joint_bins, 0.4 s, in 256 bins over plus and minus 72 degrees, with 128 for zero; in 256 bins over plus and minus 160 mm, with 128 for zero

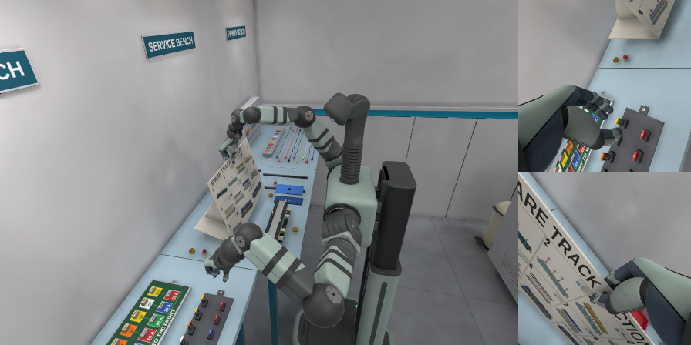R joints 149 0 42 63 64 -53 -33, 539 -88 311, -25 -1 -97, 97 2 -25, 0, tips 13 32 104, 18 42 105, 3 43 105, -10 41 102. L joints 146 84 63 112 78 -13 -83, 429 374 151, 0 0 -100, -90 43 0, 24, tips 13 -21 104, 19 -57 105, 5 -57 105, -8 -34 55. Torso joints 672. Base. Camera 119 922 842, 25 -84 -48, -97 -25 -6

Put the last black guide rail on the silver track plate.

124 131 134 136 126 138 135 0 128 128 128 128 128 128 128 128 128 128 128 128 128 128 128 128 128 128 128 76 128 128 128 128 128 128 128 128 128 128 128 128 128 128 128 128
